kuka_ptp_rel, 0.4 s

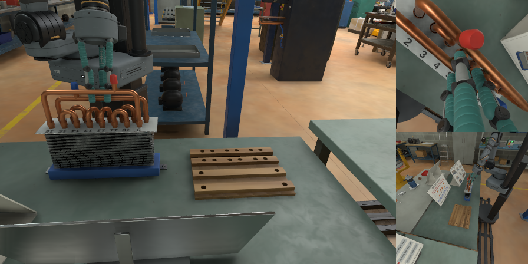R joints -8 -84 0 135 -42 46 -16, 300 300 225, 31 18 -93, 81 45 36, 27. Torso joints 754. Base. Camera 773 774 483, -80 -34 -49, -41 91 3

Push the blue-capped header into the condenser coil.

PTP_REL {A1 -2.43, A2 -1.93, A3 -8.64, A4 -6.45, A5 0.75, A6 17.91, A7 -10.39}
GRIP(51.3)
